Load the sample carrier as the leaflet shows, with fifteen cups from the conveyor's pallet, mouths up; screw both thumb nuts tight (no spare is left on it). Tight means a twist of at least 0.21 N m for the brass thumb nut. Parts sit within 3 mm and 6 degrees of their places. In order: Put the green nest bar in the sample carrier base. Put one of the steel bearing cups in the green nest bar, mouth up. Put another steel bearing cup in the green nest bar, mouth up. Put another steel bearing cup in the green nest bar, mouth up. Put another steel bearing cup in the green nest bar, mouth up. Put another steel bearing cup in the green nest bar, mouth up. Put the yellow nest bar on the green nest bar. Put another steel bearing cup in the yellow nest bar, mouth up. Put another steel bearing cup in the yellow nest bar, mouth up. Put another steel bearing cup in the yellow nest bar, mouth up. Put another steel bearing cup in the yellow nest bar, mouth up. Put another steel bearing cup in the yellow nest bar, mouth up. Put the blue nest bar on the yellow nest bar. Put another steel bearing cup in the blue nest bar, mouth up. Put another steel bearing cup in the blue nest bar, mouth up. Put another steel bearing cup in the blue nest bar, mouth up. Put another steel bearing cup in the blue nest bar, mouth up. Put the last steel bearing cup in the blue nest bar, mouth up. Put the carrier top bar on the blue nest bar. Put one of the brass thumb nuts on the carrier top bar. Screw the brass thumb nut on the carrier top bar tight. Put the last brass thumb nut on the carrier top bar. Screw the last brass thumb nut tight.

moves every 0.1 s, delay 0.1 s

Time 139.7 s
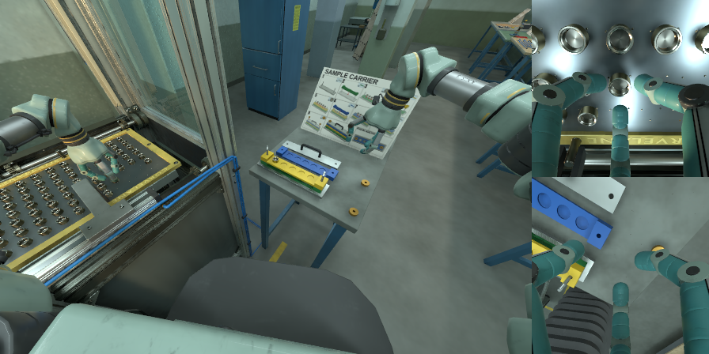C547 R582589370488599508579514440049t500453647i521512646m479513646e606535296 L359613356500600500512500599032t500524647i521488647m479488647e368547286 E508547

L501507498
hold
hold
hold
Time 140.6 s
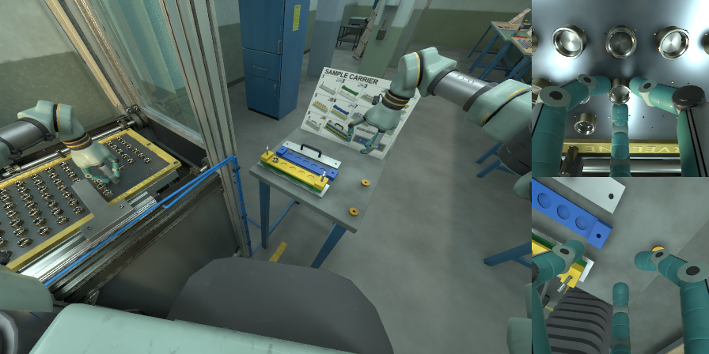C547 R582589370488599508579514440049t500453647i521512646m479513646e606535296 L359616356500600500511500599022t500519647i517490647m483490647e368548286 E508547

Lt500495497i493504496m506504497
hold
hold
hold
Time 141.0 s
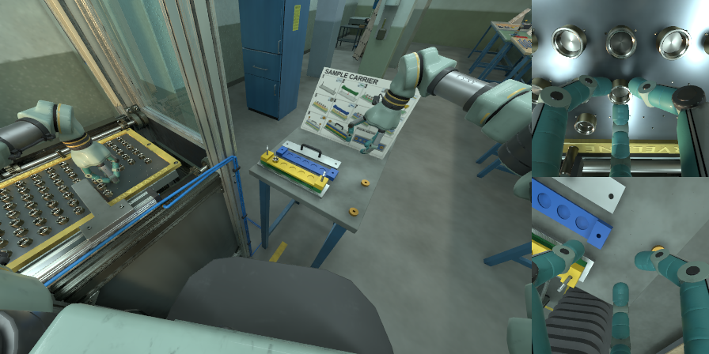C547 R582589370488599508579514440049t500453647i521512646m479513646e606535296 L359616356500600500511500599020t500518646i515491646m484491647e368548286 E508547

L501494499
L501489499t500495498m506503497
L501483499
L502480498i494504497
L502480498
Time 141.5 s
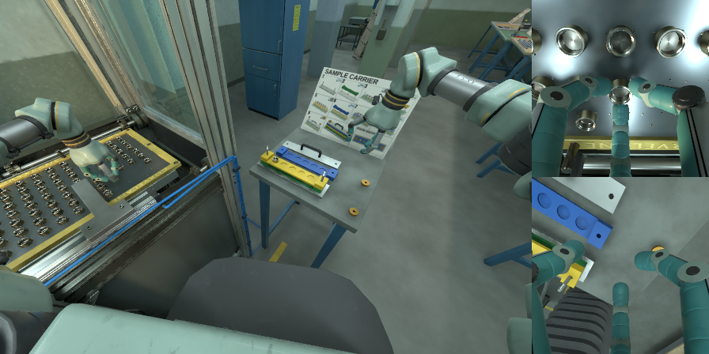C547 R582589370488599508579514440049t500453647i521512646m479513646e606535296 L359614356500600500511500599020t500518646i516491646m484491646e368547285 E508547

L501482498
hold
hold
L501496499
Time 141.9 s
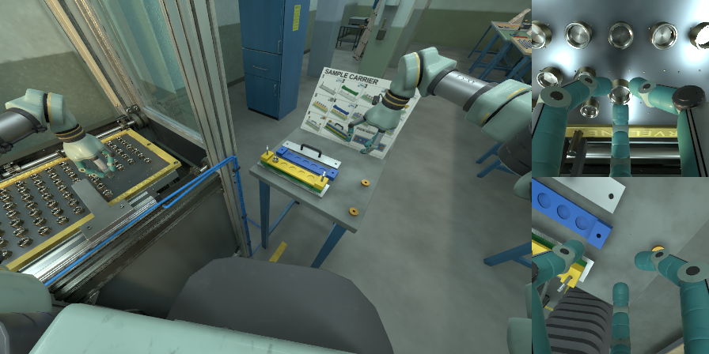C547 R582589370488599508579514440049t500453647i521512646m479513646e606535296 L359608356500600500511500599020t500518646i516491646m484491646e368545285 E508547

hold
hold
hold
L511495501
L524492503500501500500
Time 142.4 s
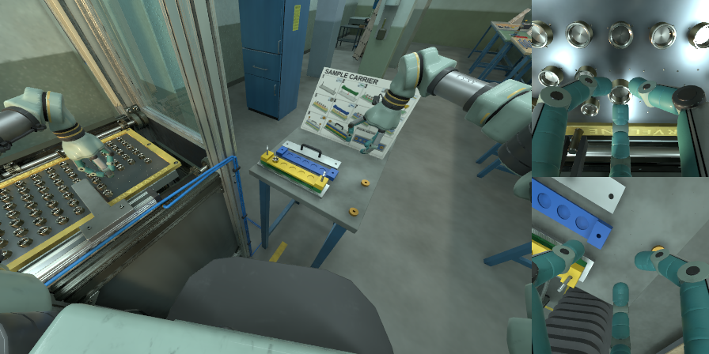C547 R582589370488599508579514440049t500453647i521512646m479513646e606535296 L359608356500600500511500599020t500518646i516491646m484491646e368545285 E508547

L544485504500502500500
L561478500500503500500
L572471490500505500500
L576468478500506500500e499485496
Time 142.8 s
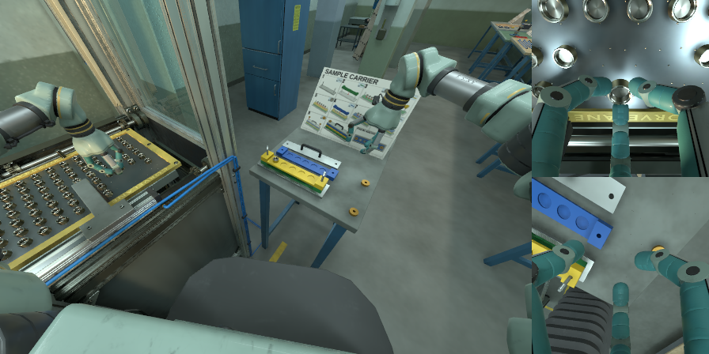C547 R582589370488599508579514440049t500453647i521512646m479513646e606535296 L370605357500600500513500599020t500518646i516491646m484491646e369544286 E508547

L576466470500507499500e499485496
L575466465500508499500
L575469462499509499500
L576473461499511500500
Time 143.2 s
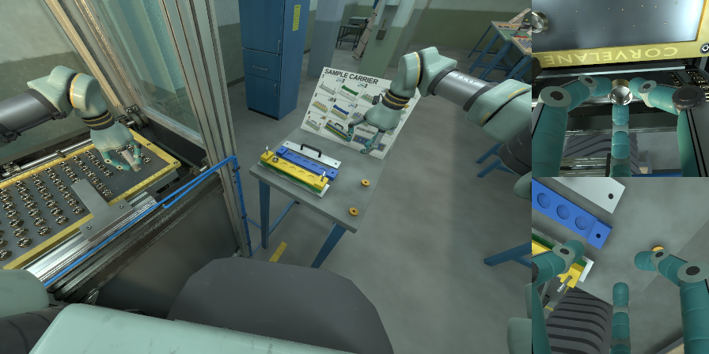C547 R582589370488599508579514440049t500453647i521512646m479513646e606535296 L394594350500600501520499598020t500518646i516491646m484491646e368539284 E508547

L577480459499512500500
L578485458499514500500
L579491457500516499500
L579495455499517499500
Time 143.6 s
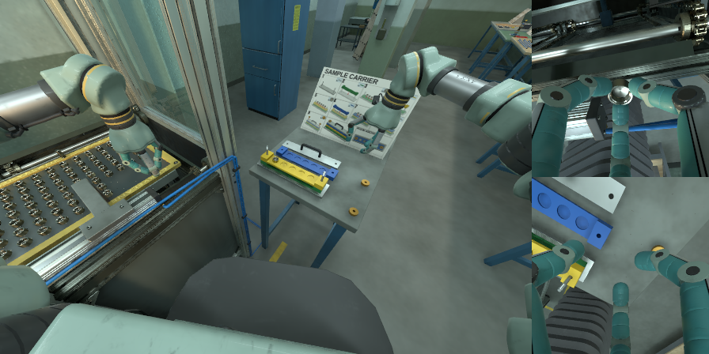C547 R582589370488599508579514440049t500453647i521512646m479513646e606535296 L419587338499600500533500595020t500518646i516491646m484491646e370536287 E508547

L579497455499517499500
L579498456499517499500
L581499463499518499500
L583500473499518499500
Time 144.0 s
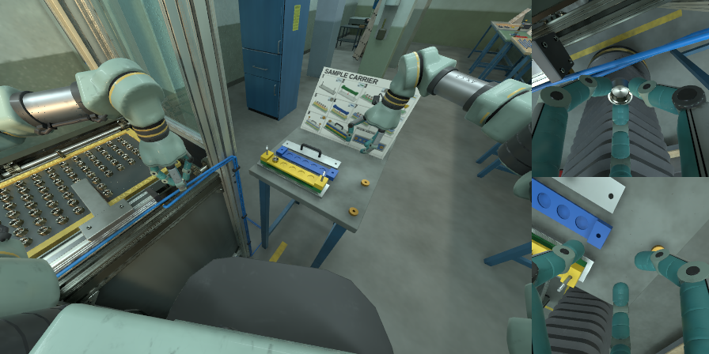C547 R582589370488599508579514440049t500453647i521512646m479513646e606535296 L444586324499600501550500587020t500518646i516491646m484491646e379534298 E508547

L585502491499519499500
L584503508499519499500
L582505524500518499500i495505498m507503497
L580506534500517499500
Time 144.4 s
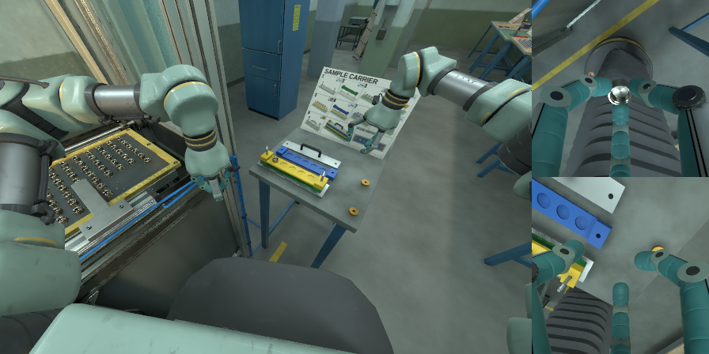C547 R582589370488599508579514440049t500453647i521512646m479513646e605535296 L470587320500600500567500575020t500518646i516491646m484491646e401532316 E508547

L578506539500517499500
L577506542501516499500
L576507543501515499500i493503497m505503497
L576509543501514499500
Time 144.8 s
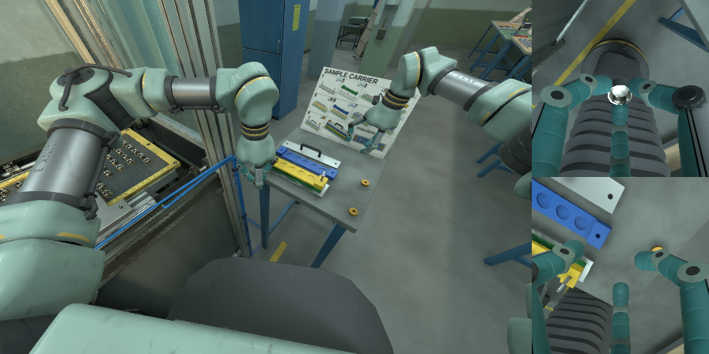C547 R582589369488599508579514440049t500453647i521512646m479513646e605535295 L496589331500600499580501561020t500518646i517492647m485491646e426531325 E508547

L575510543501513499500
L574511543501512499500
L568514540501510499500
L562517537502509499500
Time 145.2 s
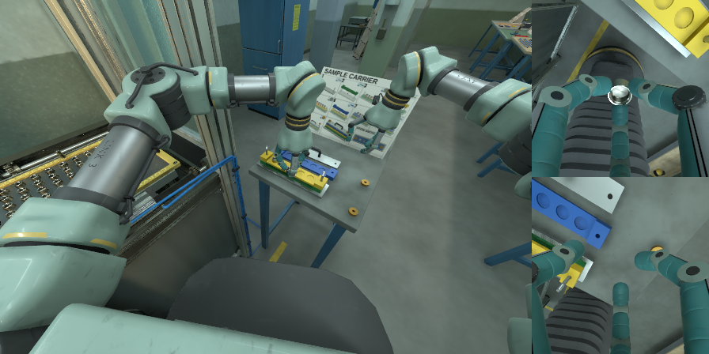C547 R582589369488599508579514440049t500453647i521512646m479513646e605535295 L521592345500600499588501548020t500518646i516491647m485491646e453532327 E508547

L548523530502507499500
L532529520502505499500
L516529511
L506523505
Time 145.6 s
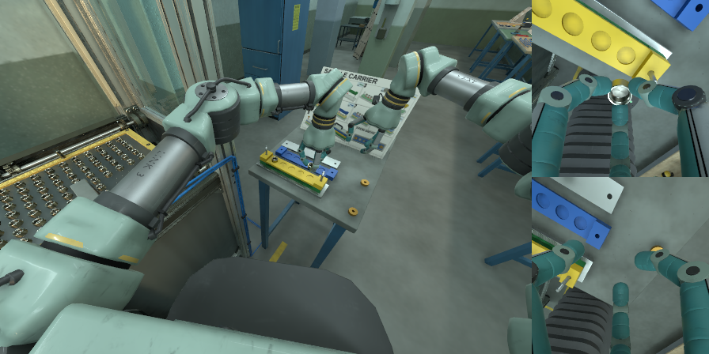C547 R581589369488599508579514440049t500453647i521512646m479513646e605535295 L538600356500600499592501540020t500518646i516491647m485491646e475537323 E508547

L500513502
L499506500
hold
hold
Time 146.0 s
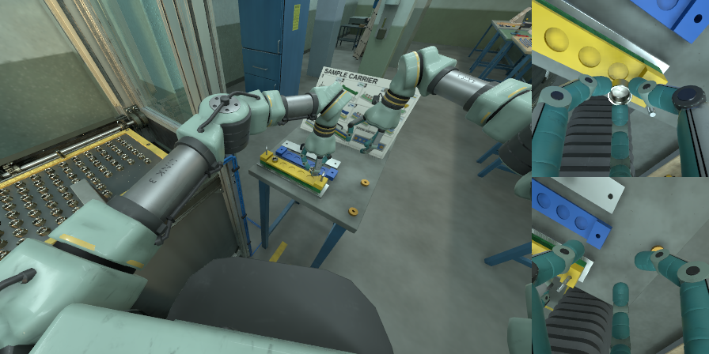C547 R581589369488599508579514440049t500453647i521512646m479513646e605534295 L541606357500600500592500539020t500518646i516491647m485491646e479542322 E508547

Lm505504498
hold
hold
hold
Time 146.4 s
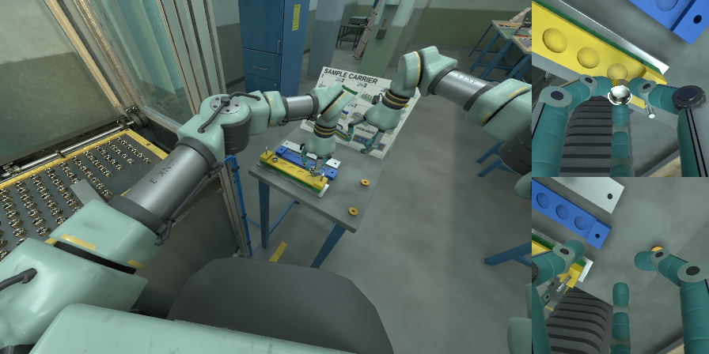C547 R581589369488599508579514440049t500453647i521512646m479513646e605535295 L541606357500600500592500539020t500518646i516491647m484491646e479542322 E508547

L497499498
L495499498
hold
hold
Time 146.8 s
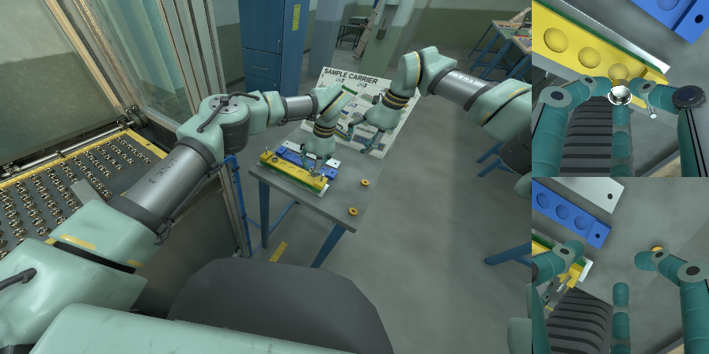C547 R581589369488599508579514440049t500453647i521512646m479513646e605535295 L540606357500600500592500539020t500518646i516491647m484491646e478542322 E508547

hold
hold
L498501499
L498505499
L498510500
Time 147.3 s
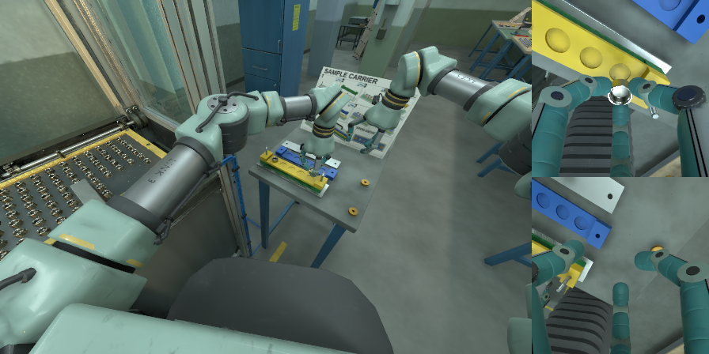C547 R581589369488599508579514440049t500453647i521512646m479513646e605535295 L540607357500600500592500539020t500518646i516491647m484491646e478542322 E508547

L498514500
L498516500
L498516499
L498513499
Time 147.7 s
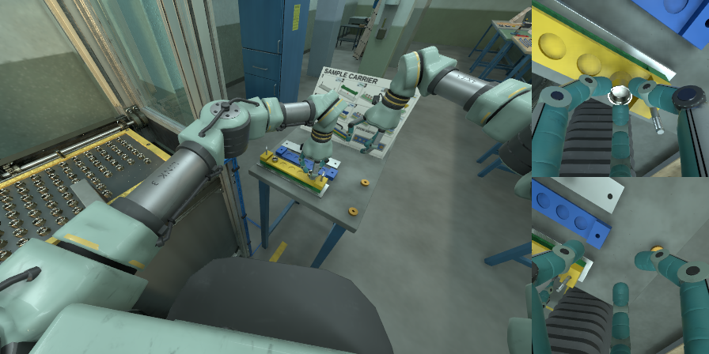C547 R581589369488599508579514440049t500453647i521512646m479513646e605535295 L540611358500600500592500539020t500518646i516491647m484491646e478545322 E508547

L498509498
L499505498i493504496
hold
hold
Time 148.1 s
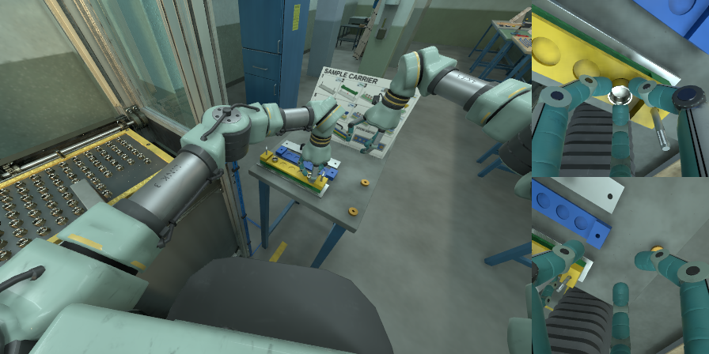C547 R581589369488599508579514440049t500453647i521512646m479513646e605535295 L540615358500600500592500539020t500518646i515491646m484491646e478547322 E508547

hold
L498499498
Lt500496499i495503498m505502498
Lt500499499i498501499m502501499
Lt500501500i501500500m499500500
Lt500502500i502499500m498499500
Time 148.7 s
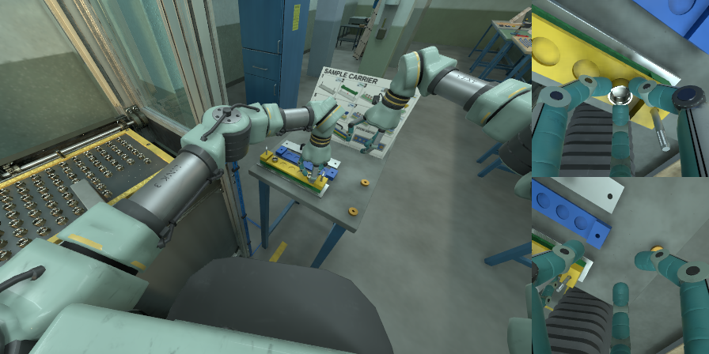C547 R581589369488599508579514440049t500453647i521512646m479513646e605535295 L540615358500600500592500539021t500518646i516491646m484491646e478547322 E508547

Lt500503500i503498500m497498500
Lt500503500i503498500m497498500
Lt500503500m497498500
Lt500503500i502499500
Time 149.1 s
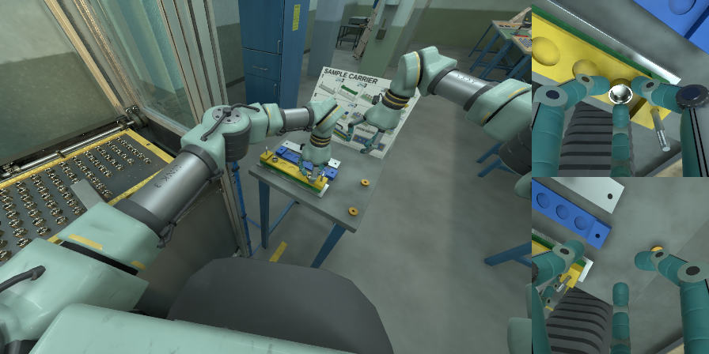C547 R581589369488599508579514440049t500453647i521512646m479513646e605535295 L540615358500600500592500539027t500522646i519489646m481489646e478547322 E508547

L498497499
L498489499
L497477498
L490458493500498500500
L480445487500496500500
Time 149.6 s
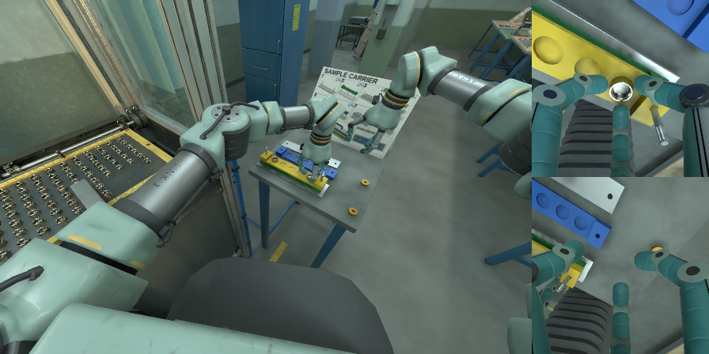C547 R581589369488599508579514440049t500453647i521512646m479513646e605535295 L540612358500600500592500539030t500524646i520489646m480489646e478546322 E508547

L464447478500493500500i501500500
L450458470500490500500
L437471463499488500500e428483511
L429479458499487500500e420491507
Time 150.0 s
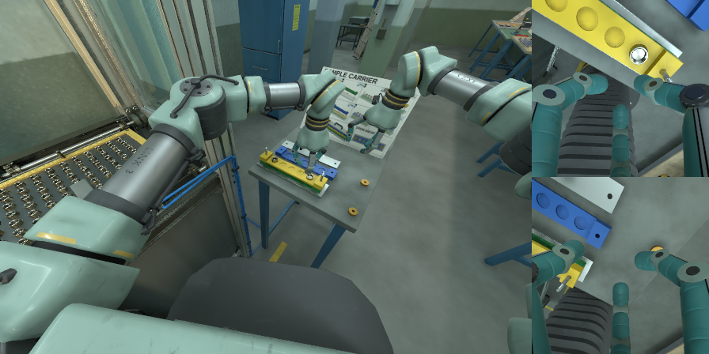C547 R581589369488599508579515440049t500453647i521512646m479513646e605534295 L531597353500600501589499545031t500524646i520489646m480489646e464534325 E508547

L423484455499486500500
L421487453499485501500
L419489452499485501500
L419491452499485501500
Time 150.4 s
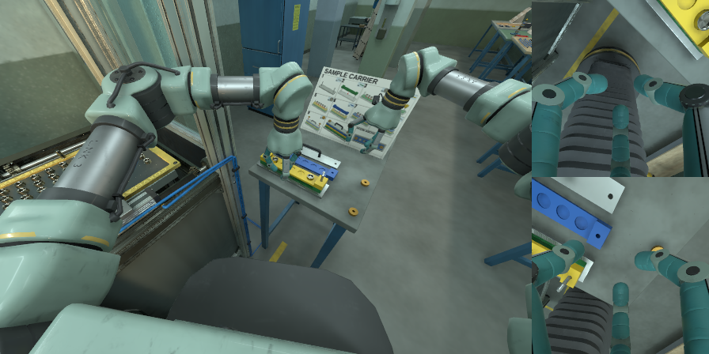C547 R582589369488599508579514440049t500453647i521512646m479513646e605535295 L508591339501600501581499558031t500524646i521489646m480489646e438531327 E508547

L419491453499485500500
L419492454499485500500
L417493461499484501500
L413494472499484501500
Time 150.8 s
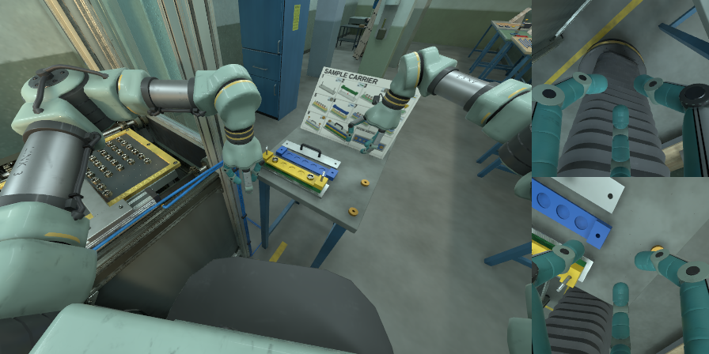C547 R582589369488599508579514440049t500453647i521512646m479513646e605535295 L482588325501600501571499571031t500524646i521489646m480489646e412531320 E508547

L413495490499484501500
L413497510499484501500
L416499526499484500500
L418500536499485500500
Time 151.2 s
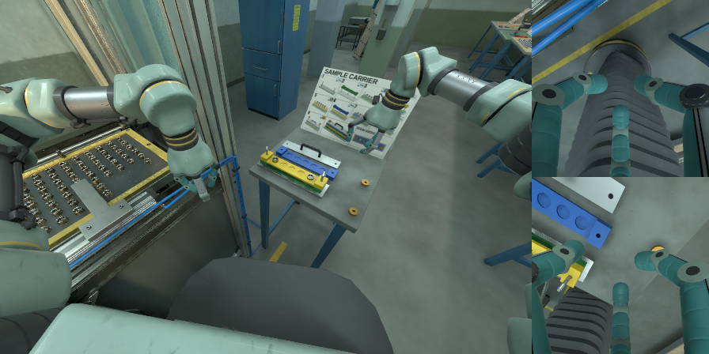C547 R582589370488599508579514440049t500453647i521512646m479513646e606535296 L455586320500600501557499582031t500524646i521489646m480489646e386532305 E508547

L419500540500485501500
L419500542500485501500
L419503542500486501500
L419507542500487501500
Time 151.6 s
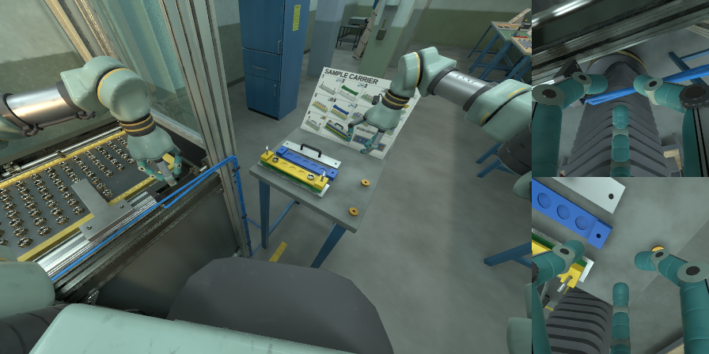C547 R582589370488599508579514440049t500453647i521512646m479513646e606535296 L429587333501600500542500591031t500524646i521489646m480489646e372535290 E508547

L420512541500488501500
L420518541501489502500
L421522540501490501500
L421525540501490502500
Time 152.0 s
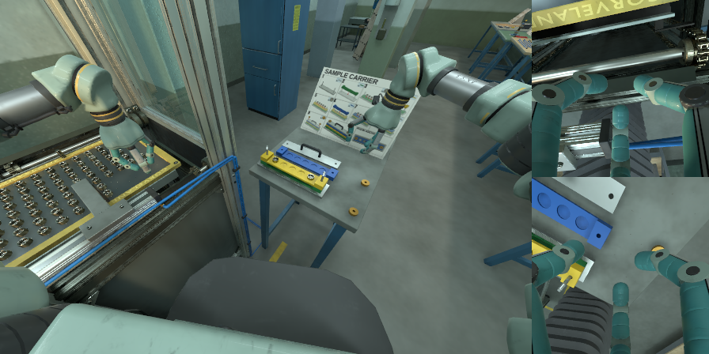C547 R582589370488599508579514440049t500453647i521512646m479513646e606535296 L403590347501600499529501596031t500524646i521489646m480489646e368538285 E508547

L424525538501491501500
L427525536501492502500
L431524530501493502500
L434522521501494502500
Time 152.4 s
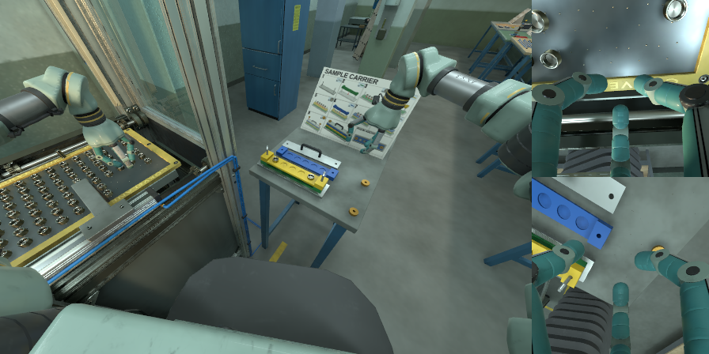C547 R582589370488599508579514440049t500453647i521512646m479513646e606535296 L377599359501600499518501598031t500524646i521489646m480489646e371541289 E508547

L437520512501495501500
L444516504
L454512497
L470508494
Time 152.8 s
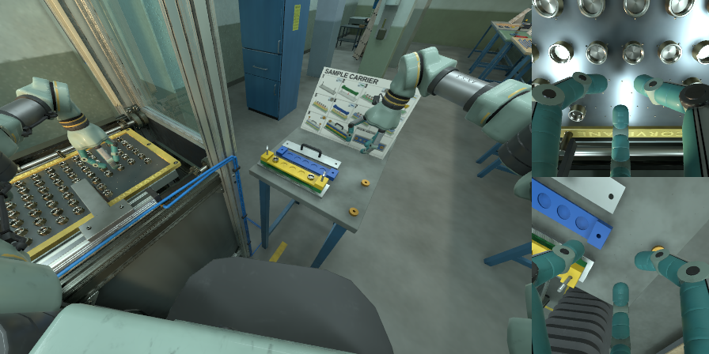C547 R582589369488599508579514440049t500453647i521512646m479513646e606535295 L356606365501600499512501599031t500524646i521489646m480489646e377544297 E508547

L485503495
L495500497
hold
hold
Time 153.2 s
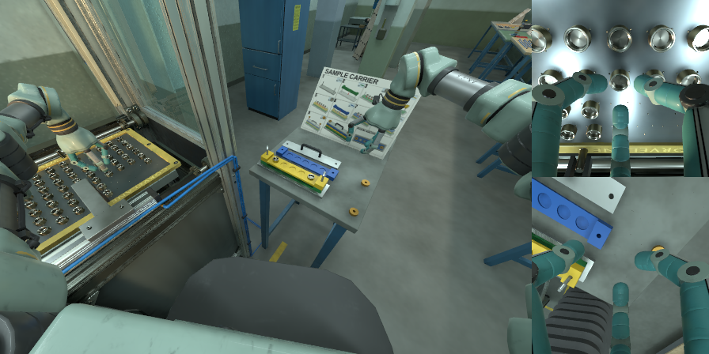C547 R582589369488599508579514440049t500453647i521512646m479513646e606535296 L348608364501600500512500599031t500524646i521489646m480489646e380546301 E508547

hold
L503502497500500501500
L504506496501499501500
L505512495
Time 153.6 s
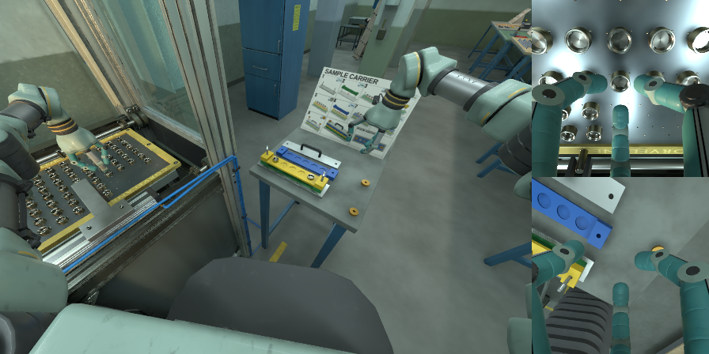C547 R582589370488599508579514440049t500453647i521512646m479513646e606535296 L348609364500600500512500599031t500524646i521489646m480489646e380546301 E508547

L504515495
L504515496
L503513497
L502508498
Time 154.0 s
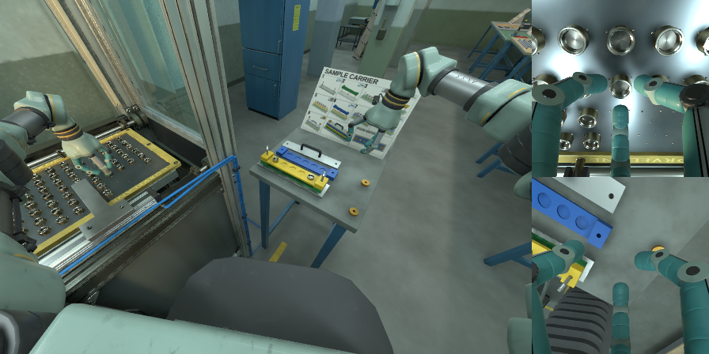C547 R582589370488599508579514440049t500453647i521512646m479513646e606535296 L349613363500600500511500599031t500524646i521489646m480489646e378548298 E508547

hold
hold
hold
hold
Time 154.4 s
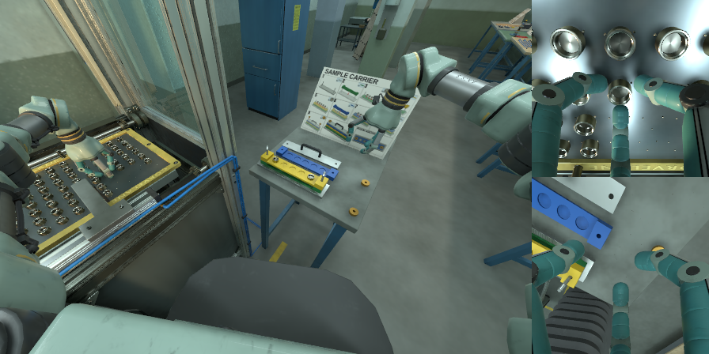C547 R582589370488599508579514440049t500453647i521512646m479513646e606535296 L349616363500600500511500599031t500524646i521489646m480489646e378550298 E508547

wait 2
L504498497
L505498497
L505497497
hold
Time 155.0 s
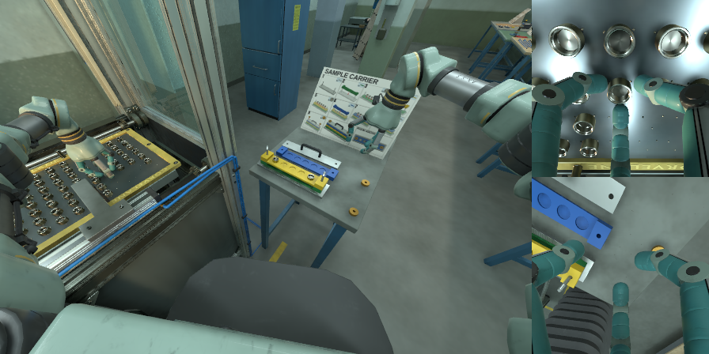C547 R582589370488599508579514440049t500453647i521512646m479513646e606535296 L350616363500600500511500599031t500524646i521489646m480489646e377549297 E508547

hold
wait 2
Lt500496501i497502501m503502501
hold
Lt500496500i496502500m504502500
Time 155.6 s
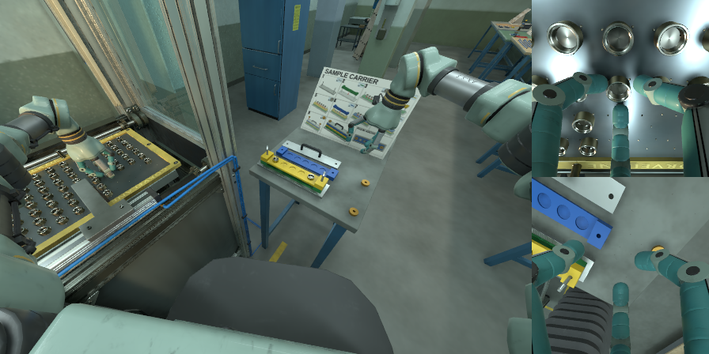C547 R582589370488599508579514440049t500453647i521512646m479513646e606535296 L350616363500600500511500599029t500522647i520489647m480489647e377549297 E508547

Lt500495500i495502500m505502500
Lt500496498i495502498m504502498
Li495503498m504502498
hold
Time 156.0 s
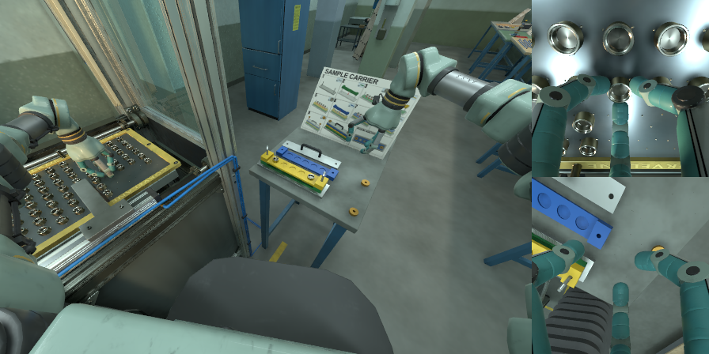C547 R582589370488599508579514440049t500453647i521512646m479513646e606535296 L350616363500600500511500599021t500519647i517490647m485491646e377549297 E508547

Li497503498m502501499
L502495498t500497499
L502491498i496504498
L502486498
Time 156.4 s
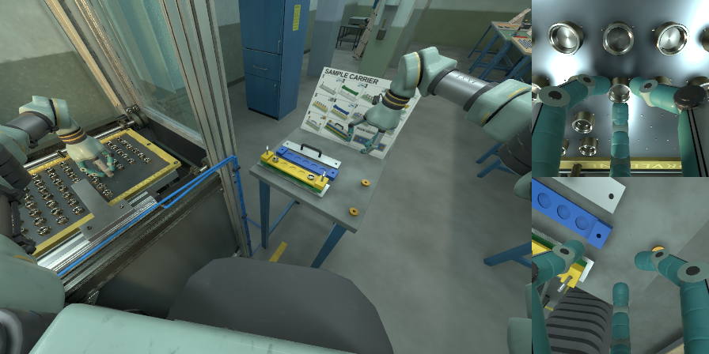C547 R582589370488599508579514440049t500453647i521512646m479513646e606535296 L350615363500600500511500599021t500519646i517490647m485491646e377549297 E508547

L502481498
L502479498t500496499
L501480498
L501485497
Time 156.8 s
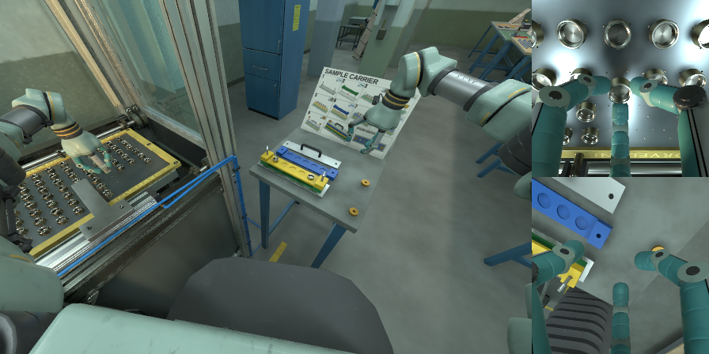C547 R582589370488599508579514440049t500453647i521512646m479513646e606535296 L350610363500600500511500599021t500519647i517490647m485491646e376547297 E508547

hold
L502495498
hold
hold
